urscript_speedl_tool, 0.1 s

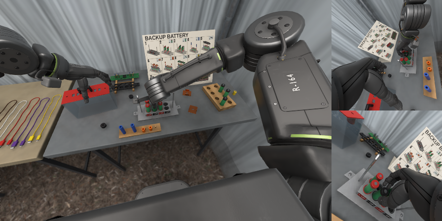R -58 431 369, -1 100 0, -19 0 98, 28, tips 13 19 104, 20 59 105, 5 59 105, -8 34 53, -18 33 48. L -234 281 296, 0 100 0, -56 0 -83, 81, tips 13 10 103, 18 -89 104, 3 -90 105, -11 -90 102, -24 -88 86. Base. Camera 508, 0 80 61, 100 0 0

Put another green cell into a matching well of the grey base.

speedl(in_tool([-0.003, 0.008, -0.044, 0.00, 0.00, 0.00]), a=5) # right
rq_move(167) # right
set_thumb([0.000, 0.000, 0.000]) # right
set_index([0.000, 0.000, 0.000]) # right
set_middle([0.000, 0.000, 0.000]) # right
set_ring([0.000, 0.000, 0.000]) # right
set_little([0.000, 0.000, 0.000]) # right
speedl(in_tool([0.000, 0.000, 0.000, 0.00, 0.00, 0.00]), a=5) # left
rq_move(0) # left
set_thumb([0.000, 0.000, 0.000]) # left
set_index([0.000, 0.000, 0.000]) # left
set_middle([0.000, 0.000, 0.000]) # left
set_ring([0.000, 0.000, 0.000]) # left
set_little([0.000, 0.000, 0.000]) # left
set_base([0.000, 0.000, 0.00])
